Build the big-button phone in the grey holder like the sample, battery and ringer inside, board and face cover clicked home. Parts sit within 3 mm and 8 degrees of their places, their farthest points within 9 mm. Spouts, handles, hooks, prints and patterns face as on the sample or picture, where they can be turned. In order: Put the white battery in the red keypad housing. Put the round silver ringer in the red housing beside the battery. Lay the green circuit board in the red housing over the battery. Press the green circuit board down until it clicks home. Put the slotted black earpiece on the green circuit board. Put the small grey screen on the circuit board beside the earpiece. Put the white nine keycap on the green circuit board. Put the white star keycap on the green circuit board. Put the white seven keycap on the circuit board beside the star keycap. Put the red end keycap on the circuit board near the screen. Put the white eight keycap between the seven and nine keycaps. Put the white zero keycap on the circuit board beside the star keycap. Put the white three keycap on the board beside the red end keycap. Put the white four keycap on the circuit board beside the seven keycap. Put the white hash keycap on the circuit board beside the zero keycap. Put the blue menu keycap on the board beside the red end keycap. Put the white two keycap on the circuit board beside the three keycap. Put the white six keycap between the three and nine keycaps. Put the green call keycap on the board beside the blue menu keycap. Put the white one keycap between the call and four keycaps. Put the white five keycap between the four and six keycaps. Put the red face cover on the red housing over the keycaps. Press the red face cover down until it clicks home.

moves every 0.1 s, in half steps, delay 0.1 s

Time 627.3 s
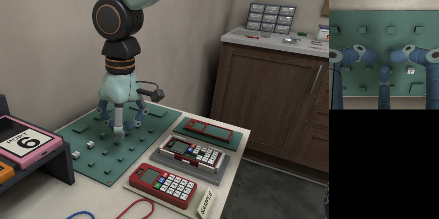C527 R483578369500600500416500446020t500482633i515509633m485509633e541455347

R465514509
R486510503
hold
hold
R500500500502500499500
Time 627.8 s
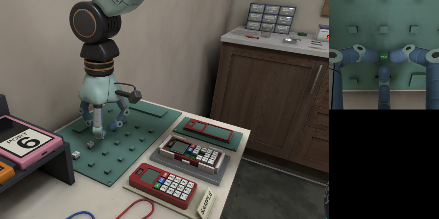C527 R474580372499600500416500446020t500482633i515509633m485509633e536462348

hold
hold
R500506500
R500510500
R500512500
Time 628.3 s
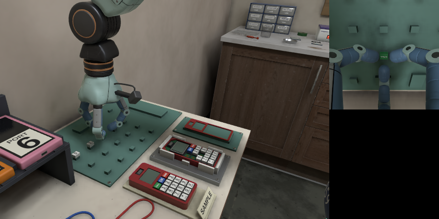C527 R474580372500600501416500446020t500482633i515509633m485509633e536462348

R500510500
hold
hold
Rt500506500i495497500m505497500
hold
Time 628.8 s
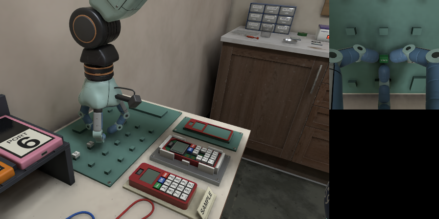C527 R474582372500600501416500446019t500483633i515509633m485509633e535463348

hold
Rt500505500i495497500m505497500
Rt500502500i498499500m502498500
Rt500501498i497498497m503498497
Rt500503496i494497494m506497494
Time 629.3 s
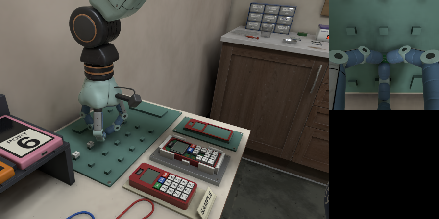C527 R474582372500600501416500446009t500488634i511506634m489506634e536463348

hold
Ri494497496m506497496
hold
hold
R502490499
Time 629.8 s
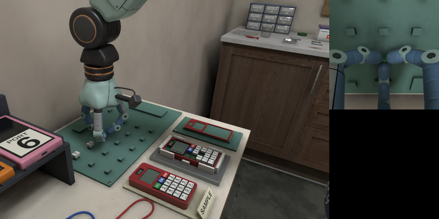C527 R474582372500600501416500446009t500488633i511506633m489506633e535463348

R509480496
R533474490
R557472481498498501500
R579480472
R591492468
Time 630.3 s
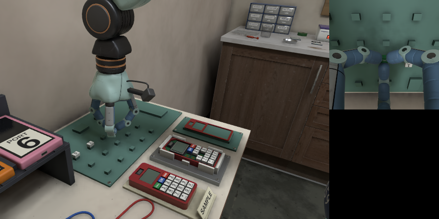C527 R482577369499600500416499445009t500488633i511506633m489506633e540456347

R594498467
R596500466
R594500467
R594500467
R585502470499498498500
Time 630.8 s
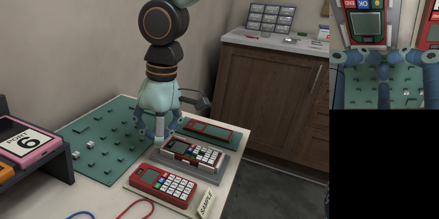C527 R508576359499600500417499445009t500488633i511506633m489506633e552442343

R575502472
R552504480
R530504489
R513502495
hold
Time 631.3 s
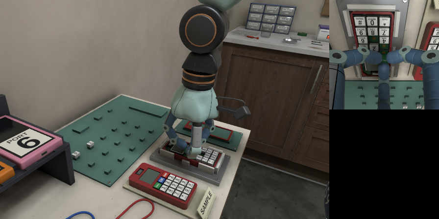C527 R523577354499600500417499444009t500488633i511506633m489506633e558436341

hold
hold
R501506502
R501512502
R500512500
R500508500
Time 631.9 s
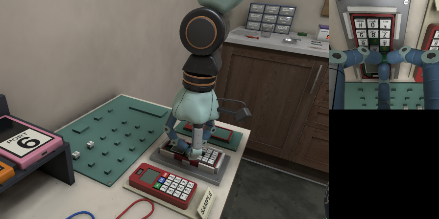C527 R523578354500600500417500444009t500488633i511506633m489506633e557437341

R500504500
hold
hold
Rt500503498i495497497m505498497
Rt500501499i498499499m502499499
Rt500499500i501501500m499501500
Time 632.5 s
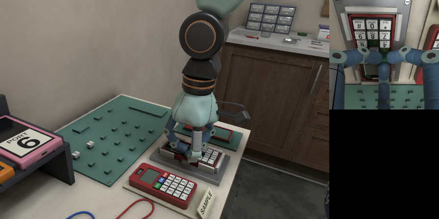C527 R523580354500600500417500444009t500488633i511506633m489506633e556438342

Rt500497500i503501500m497501500
hold
Ri502501500m498501500
R498498501t500497500i502502500m497502500
R492494501i502502500m498502500
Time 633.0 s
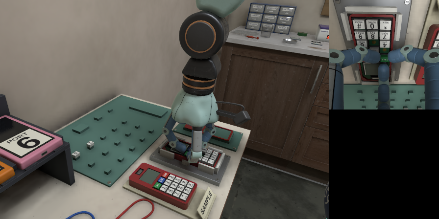C527 R523580354500600500417500444015t500485633i514507633m486507633e556438342

R479488501
R453488507
R431492511
R412498512
R402500513
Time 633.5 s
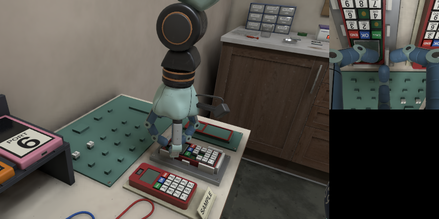C527 R512577356500600500417500444020t500483633i516509633m485509633e554439341

R399500515
R399500515501502502500
R399500515
R399500515
R409504513
